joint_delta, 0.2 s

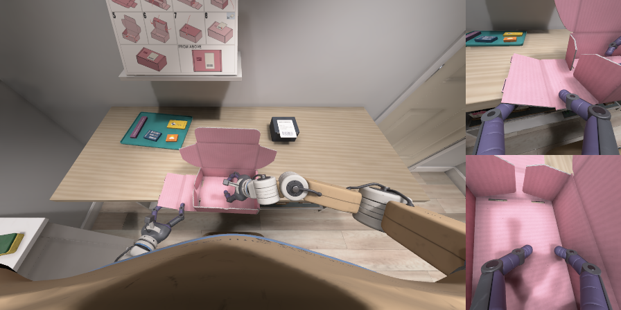R joints 34 19 -77 99 -26 -49 122, 336 21 865, 38 49 -78, 93 -25 29, 35, tips 0 -26 145, 0 26 147. L joints -22 40 -63 105 52 -5 116, 262 234 855, 88 -20 -43, -19 -98 6, 50, tips 0 34 146, 0 -33 146. Torso joints 615. Base. Head 0 56. Camera 83 1 1472, 56 0 -83, 0 -100 0

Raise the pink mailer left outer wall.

R498499489493516497487514t500487502i500500500 L524516464522526479327499t500499500i500499500 T499
